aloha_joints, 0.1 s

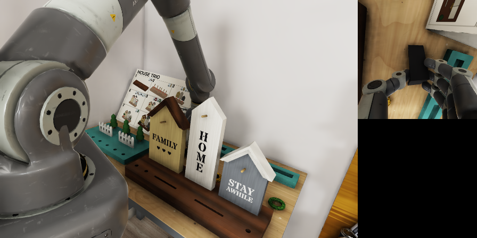R joints -34 48 -13 96 12 34 -28, 620 253 50, 12 7 -99, 88 46 14, 29, tips 0 -25 174, 30 23 177, 0 27 179, -30 22 177. Torso joints 801. Base. Camera 41 -315 492, 60 71 -38, 78 -62 8
[-0.586, 0.843, -0.222, 1.682, 0.202, 0.596, -0.490, 0.19, 0.000, -0.025, 0.174, 0.030, 0.023, 0.177, 0.000, 0.027, 0.179, -0.030, 0.022, 0.177, 0.801, 0.000, 0.000, 0.000]

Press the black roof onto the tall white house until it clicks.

[-0.587, 0.840, -0.223, 1.683, 0.200, 0.600, -0.490, 0.09, 0.000, -0.002, 0.165, 0.030, 0.012, 0.173, 0.000, 0.008, 0.172, -0.030, 0.011, 0.174, 0.801, 0.000, 0.000, 0.000]
